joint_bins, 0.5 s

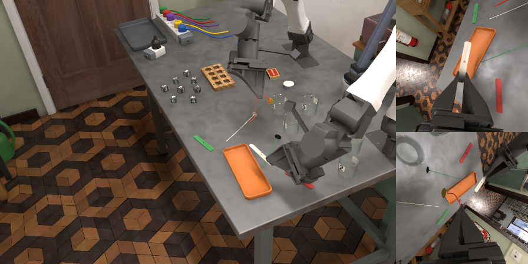R joints 44 31 65 46 78 58, 394 119 170, 29 57 -77, 8 79 61, 0. L joints -21 0 128 20 56 90, 435 301 104, 60 -37 -70, -80 -30 -52, 14. Camera 748 987 828, -15 -75 -64, -96 26 -9

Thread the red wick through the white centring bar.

121 128 126 118 97 187 0 148 122 146 66 124 128 36
